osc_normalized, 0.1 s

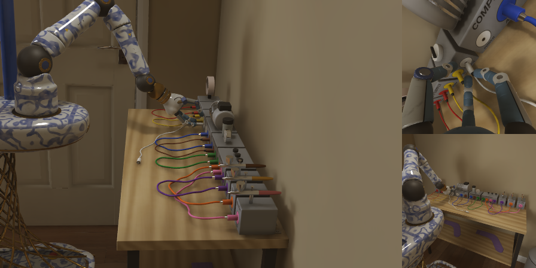R 635 185 49, 78 10 -61, -61 -6 -79, 26, tips 0 -32 146, 8 14 146, -13 5 147. Base. Camera 421 -1585 660, 13 93 -35, 99 -11 6

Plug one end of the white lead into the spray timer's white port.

[0.000, 0.000, 0.000, 0.000, 0.000, 0.000, 0.64, 0.000, 0.000, 0.000, 0.007, -0.025, -0.001, 0.017, 0.026, 0.002, 0.000, 0.000, 0.000]
